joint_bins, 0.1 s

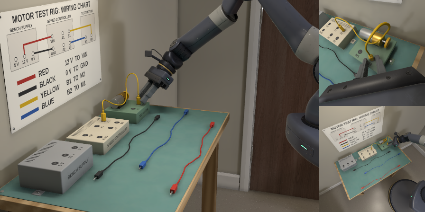R joints 38 55 74 61 43 -102, 620 -270 60, 66 24 -71, 34 -94 0, 24. Torso joints 463. Base. Camera 730 1176 524, -11 -94 -32, -99 12 -1

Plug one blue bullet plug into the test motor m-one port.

129 126 129 127 129 128 55 128 128 128 128
